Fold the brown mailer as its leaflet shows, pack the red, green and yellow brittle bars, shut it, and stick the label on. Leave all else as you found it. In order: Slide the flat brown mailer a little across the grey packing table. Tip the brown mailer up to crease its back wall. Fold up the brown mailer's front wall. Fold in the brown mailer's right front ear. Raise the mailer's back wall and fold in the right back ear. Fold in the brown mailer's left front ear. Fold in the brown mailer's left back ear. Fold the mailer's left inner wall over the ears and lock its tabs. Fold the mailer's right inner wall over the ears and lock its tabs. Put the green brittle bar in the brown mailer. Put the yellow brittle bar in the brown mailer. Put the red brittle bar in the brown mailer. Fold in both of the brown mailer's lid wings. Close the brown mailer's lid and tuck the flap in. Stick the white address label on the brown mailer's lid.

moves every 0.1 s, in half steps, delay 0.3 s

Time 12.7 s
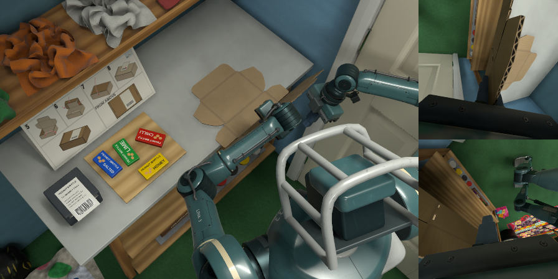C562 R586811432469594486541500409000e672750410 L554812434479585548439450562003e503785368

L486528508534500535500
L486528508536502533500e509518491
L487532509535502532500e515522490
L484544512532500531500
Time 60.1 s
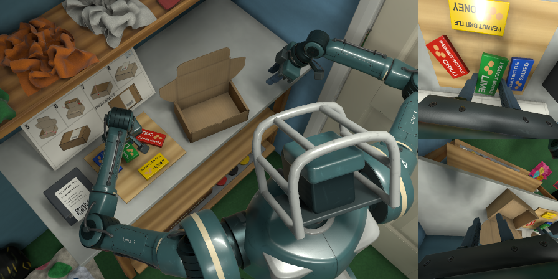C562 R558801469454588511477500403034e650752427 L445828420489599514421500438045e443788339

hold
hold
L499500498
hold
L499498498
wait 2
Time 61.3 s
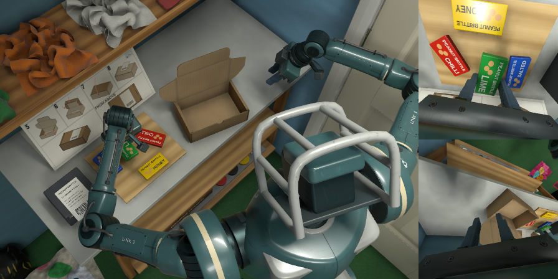C562 R558801469454588511477500403034e650752427 L445827419489599513421500438045e443788339

L598468548500508500500e527476569
L605486555500508500500e538480574
L610498559500508500500e553492575
L613502560500510500500
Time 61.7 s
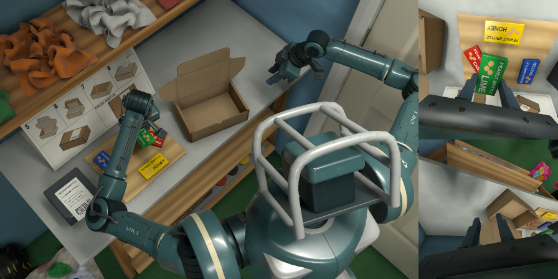C562 R558801469454588511477500403034e650752427 L464815428490598514418500442045e448785353

L612502561500510500500
L612502561502510499500
L613502560502510499500
L612500558500510500500
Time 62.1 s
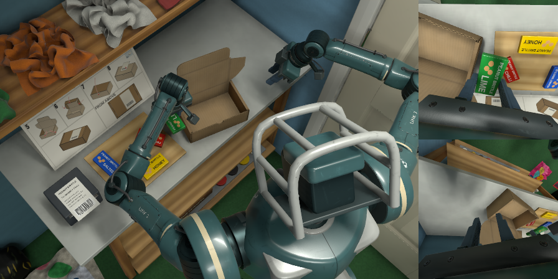C562 R558801469454588511477500403034e650753427 L487815441491599514415499448045e461783369

L604506557500508500500
L594516553502508499500
L568536540502506499500
L537558525
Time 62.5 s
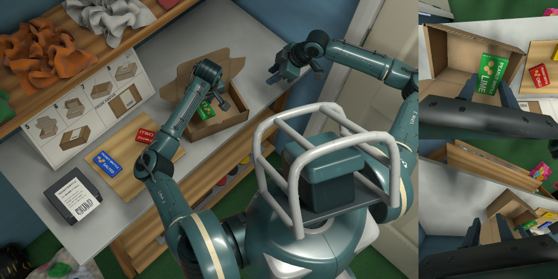C562 R558801469454588511477500403034e650753427 L511816453492599515411499453045e480779382

L512574514
L501576509
L499564506e511516495
L500548503e505510497
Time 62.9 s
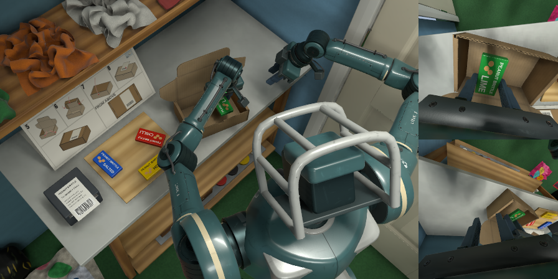C562 R558801469454588511477500403034e650753427 L520826460492599515410500456045e491780385

L500530500500500500510
hold
hold
hold
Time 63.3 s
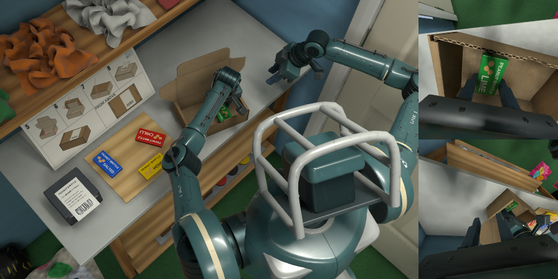C562 R558802469454588511477500403034e650753427 L520837460492599515410500456050e493783384

hold
hold
L500456497
L499412491
L495394486
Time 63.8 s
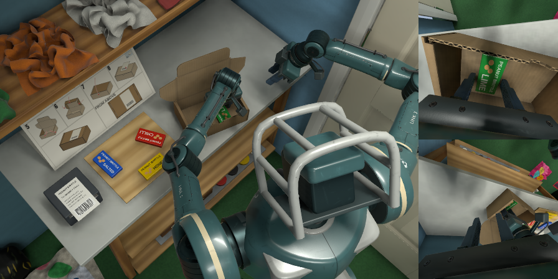C562 R558801469454588511477500403034e650753427 L520837460492599515410500456055e493783384

L482412478500500500500
L446442462
L412470445
L389490434e396520443
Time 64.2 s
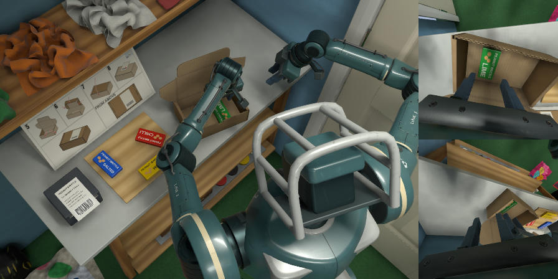C562 R558801469454588511477500403034e650753427 L519819457492598516410500456055e487778384

L384496430498500501515e397516433
L390500428498508501500
L401502426497518500500
L421502426499544498500
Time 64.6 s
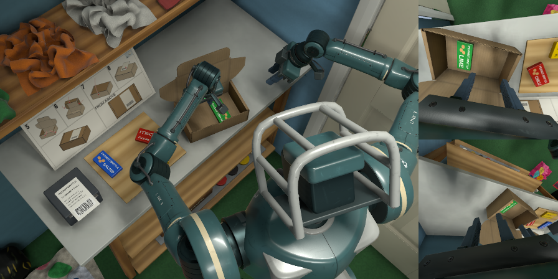C562 R558801469454588511477500403034e650752427 L498814445492598516410500456057e467782374

L442502428500572500500
L452504426498586501500
L457502425498588501500
L457502425498588501500
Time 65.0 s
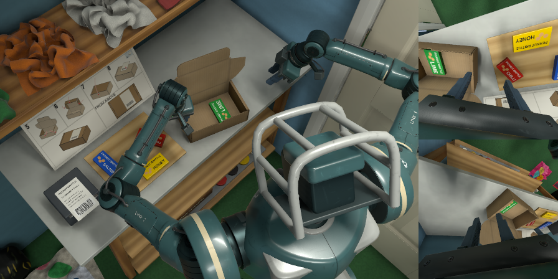C562 R558802469454588511477500403034e650752427 L481814429498598518401500485070e450784356

L458504427498586501500
L460512430498582501500
L466522441500572500500
L479548463500544500500
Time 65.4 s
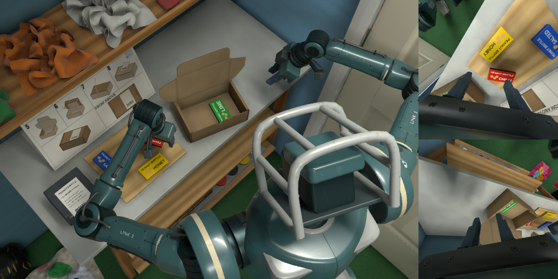C562 R558801469454588511477500403034e650752427 L472815414508598515411500546070e439781339

L491566484
L497552495
hold
hold
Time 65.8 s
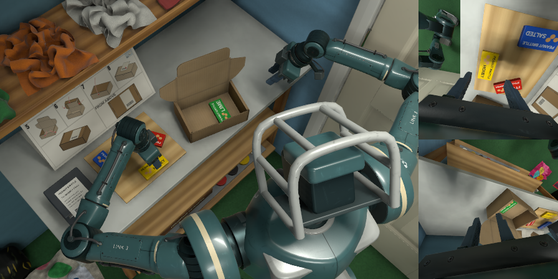C562 R558801469454588511477500403034e650752427 L467822405513598512432500573070e436780329

hold
hold
L506516501500500500497
L510532500500498500500
L510540500500498500497
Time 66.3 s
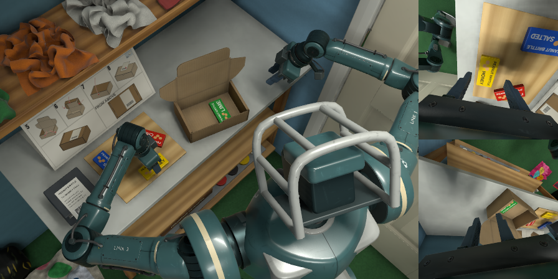C562 R558801469454588511477500403034e650752427 L467826405513598512432500573070e436782328

L508534501
L505532504500500500497
L504530502
L501518502500500500497
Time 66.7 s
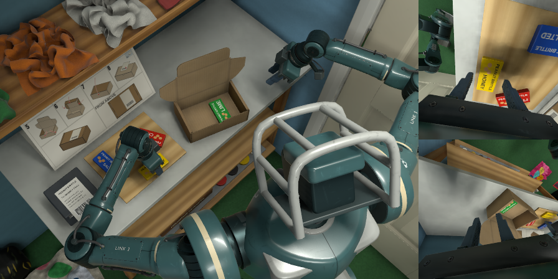C562 R558801469454588511477500403034e650752427 L469833405513598512431500573064e438784328

L501506502
hold
L500500500500500500497
hold
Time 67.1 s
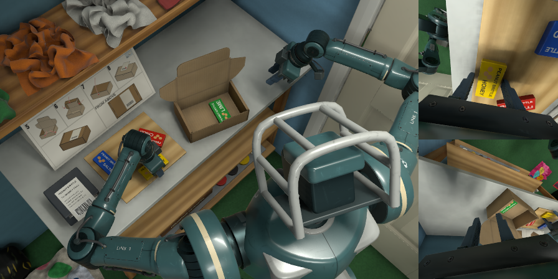C562 R558801469454588511477500403034e650752427 L469837406513598512431500573058e439786328

L500500500500500500497
hold
L500500500500500500497
hold
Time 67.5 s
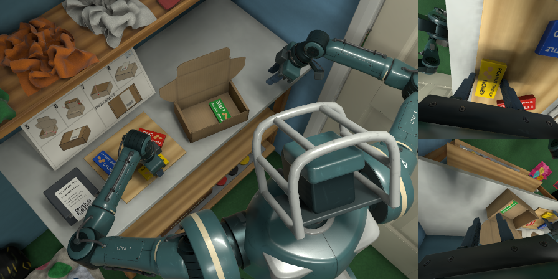C562 R558801469454588511477500403034e650752427 L469837406513598512431500573052e439786328

L500500500500500500497
hold
L500500500500500500497
hold
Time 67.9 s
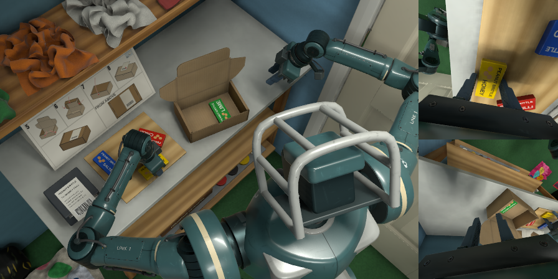C562 R558801469454588511477500403034e650752427 L469837406513598512431500573046e439786328

L500496500
L499480498
L499462498
L499454498
L499454498
L500470500
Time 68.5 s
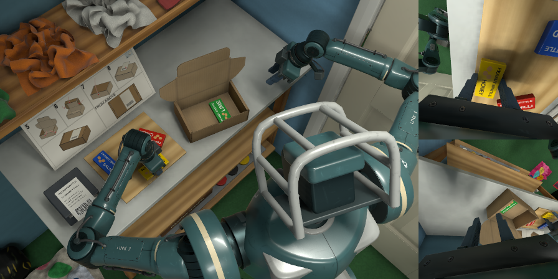C562 R558802469454588511477500403034e650752427 L469834405513598512431500573045e438785328

hold
hold
hold
L503466535500484500500e503490535
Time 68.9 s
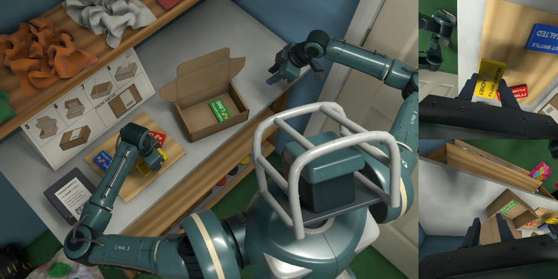C562 R558801469454588511477500403034e650752427 L469827405513598512431500573045e437783329

L509434567500466500500
L528434585500450500500
L550458585500438500500
L572480584500428500500
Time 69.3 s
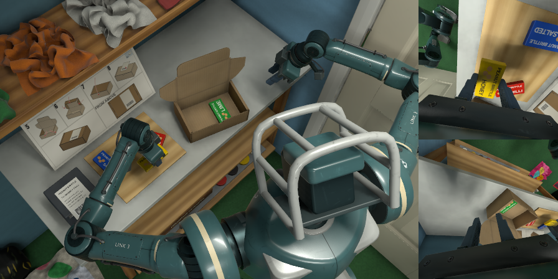C562 R558801469454588511477500403034e650753427 L470820412511598513423500564045e438781336

L587494585500420500500
L593502583502418499500
L595504582502416499500
L589512577502418499500
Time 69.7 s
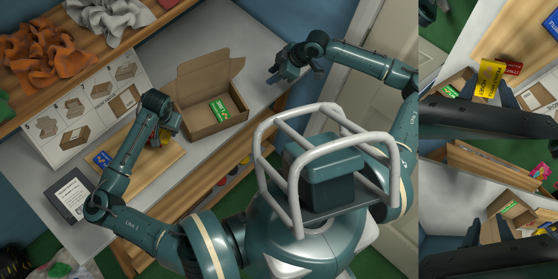C562 R558801469454588511477500403034e650753427 L484815430503599516402500519045e450783357

L577524568501428502500
L548546547501454502500
L524566527
L504576512
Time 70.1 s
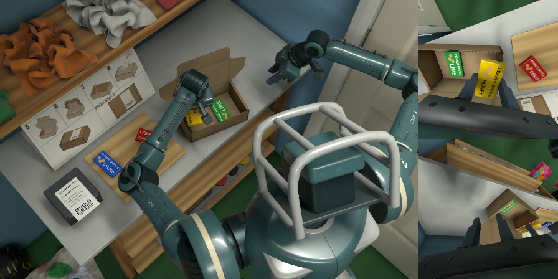C562 R558801469454588511477500403034e650753427 L502817446493599515407500463045e470783375

L500576507
L501560504
L501540502502500499510
L498518501
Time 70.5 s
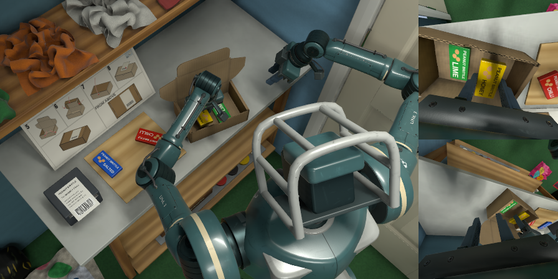C562 R558801469454588511477500403034e650753427 L505832450492599515410499456045e476788375

L497508500
hold
hold
hold
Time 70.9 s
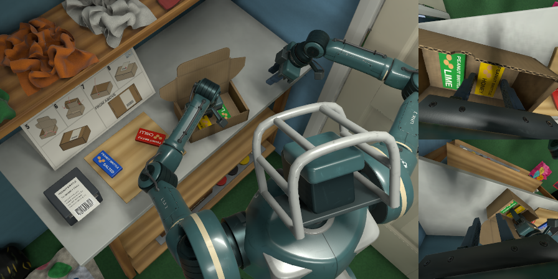C562 R558801469454588511477500403034e650753427 L505837450492598516410500455055e477790375

L501458494e489482505
L501418492e483468510
L497402490e481464511
L488414484
L459438470
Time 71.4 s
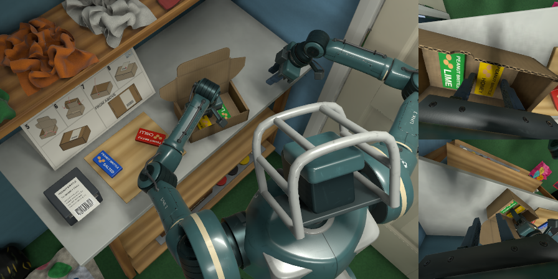C562 R558801469454588511477500403034e650752427 L505832450492598516410500456055e475787375

L428462458500500500515
L408482450499496498500
L401492450497486500500e431500444
L415500460498462501500e442488456
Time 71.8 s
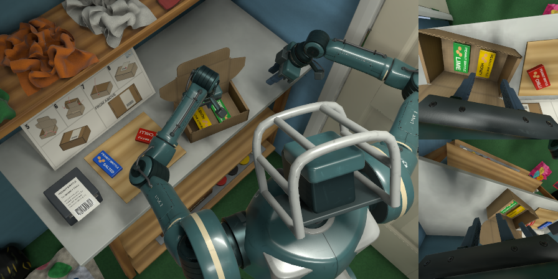C562 R559802469454588511477500403034e650752427 L500816445492598516410500456055e467784372

L432500470500436500500e453474472
L442502477500422500500e466472483
L443504479499420498500e475478486
L450514481499428498500e486494488
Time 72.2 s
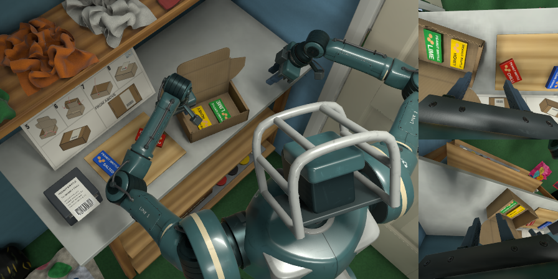C562 R558802469454588511477500403034e650752427 L481814436489598514420500440070e454781363

L460526484500440500500e494508487
L476548490500464500500
L488562496
L496546498
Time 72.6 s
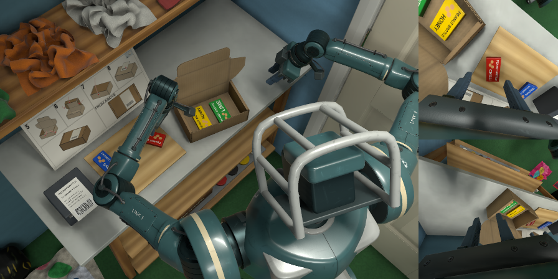C562 R558801469454588511477500403034e650752427 L470816431484599506463500407070e451780360

hold
hold
L501500502
L498504501500500500497
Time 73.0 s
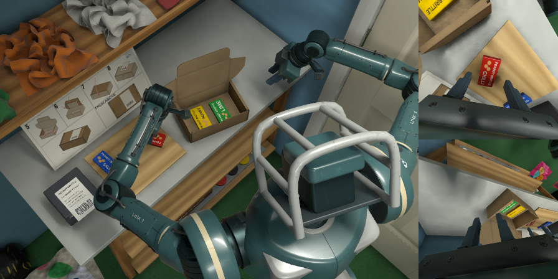C562 R558802469454588511477500403034e650752427 L468826430484599505473500404070e451783358

L492516503
L488532504
L488538504500500500497
L490536503
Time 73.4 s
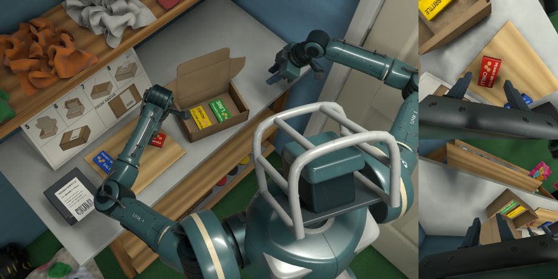C562 R558801469454588511477500403034e650752427 L467826431484599505473500404067e451784358

L492534503500500500497
L494530502
L497518502501500502497
hold
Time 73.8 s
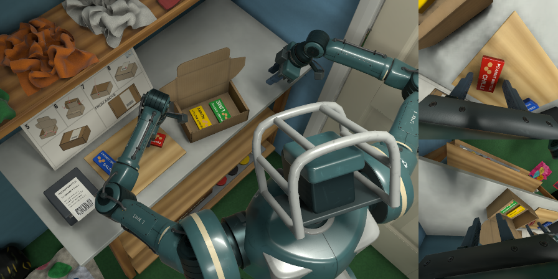C562 R558801469454588511477500403034e650752427 L465834431484599505473500404061e452786357

hold
L500500500500500500497
hold
L500500500500500500497
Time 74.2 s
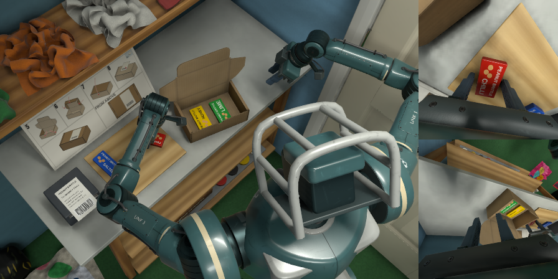C562 R558801469454588511477500403034e650752427 L464837431483598505473500404058e453787357

hold
L500500500500500500497
hold
L500500500500500500497
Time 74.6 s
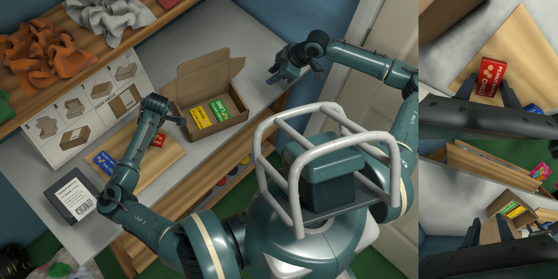C562 R558801469454588511477500403034e650752427 L464837431483598505473500404052e453787357

hold
L500500500500500500497
hold
L500496500
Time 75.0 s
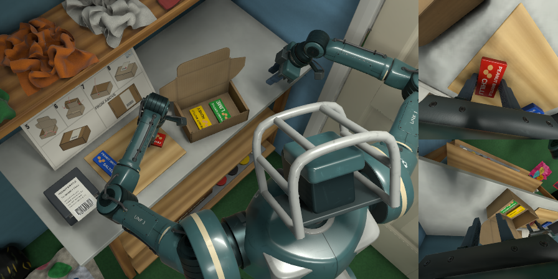C562 R558801469454588511477500403034e650752427 L464837431483598505473500404045e453787357

L502480499
L502462499
L502452499
L500456500
L500472500
